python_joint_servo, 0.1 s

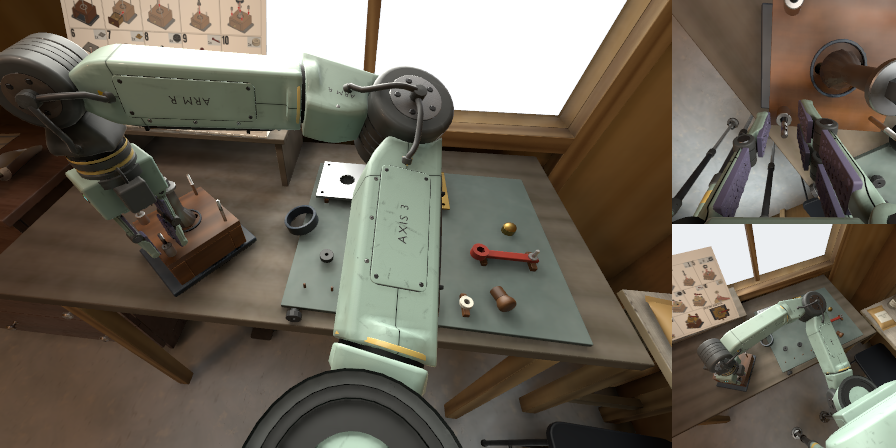R joints 10 109 -73 112 -66 98 49, 491 324 117, 0 -1 -100, 85 -53 0, 28. Torso joints 618. Base. Camera 234 10 485, 66 9 -75, 13 -99 0
arm.servo_j([0.170, 1.899, -1.278, 1.961, -1.148, 1.706, 0.854])
arm.gripper.move(0.028)
torso.move(0.618)
base.move(0.000, 0.000, 0.000)

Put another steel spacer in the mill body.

arm.servo_j([0.179, 1.935, -1.217, 1.920, -1.096, 1.758, 0.833])
